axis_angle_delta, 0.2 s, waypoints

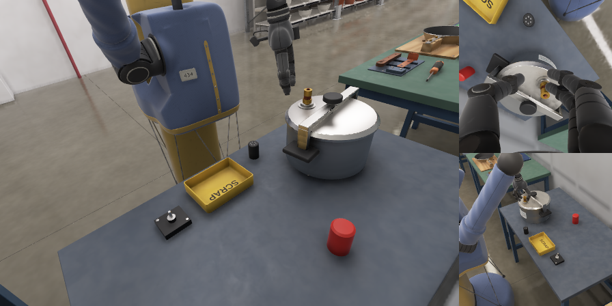R 547 109 1016, 13 9 -99, -73 69 -4, 41, tips 0 -33 176, 15 31 178, -15 31 178. Base. Camera 1106 -405 1322, -72 37 -59, 52 85 -10

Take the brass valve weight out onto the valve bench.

position: 1.9 4.3 1.3; rotation: -0.26 0.52 -0.82 12.2; gripper: 4.2; thumb: 0.0 0.0 0.0; index: 0.0 0.0 0.0; middle: 0.0 0.0 0.0
base: 0.0 0.0 0.0
